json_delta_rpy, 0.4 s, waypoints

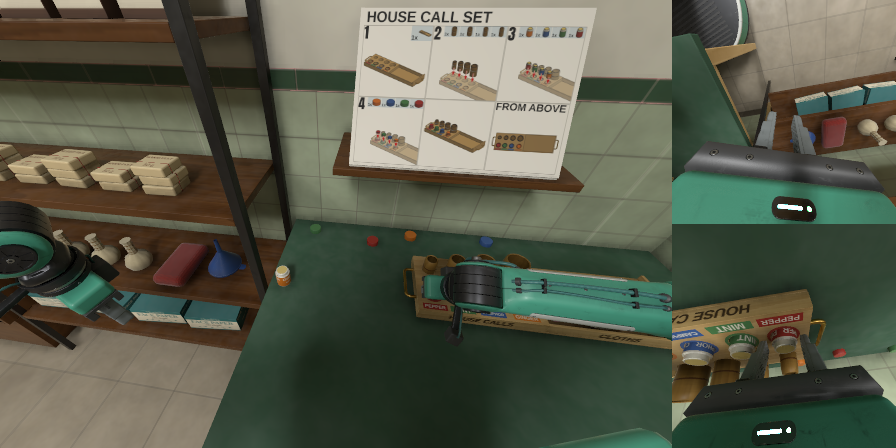R 479 -310 881, 54 -12 -83, 24 97 1, 47. L 439 339 1000, 13 -1 -99, 59 81 7, 24. Base. Head -8 40. Camera 138 -12 1416, 76 -11 -64, -14 -99 0

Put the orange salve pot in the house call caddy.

{"right": {"position": {"x": -17.1, "y": 3.7, "z": 30.7}}, "left": {"position": {"x": -0.5, "y": 0.2, "z": 0.1}}, "base": {"forward": 0.1, "left": 0.0, "turn_left": 0.0}}
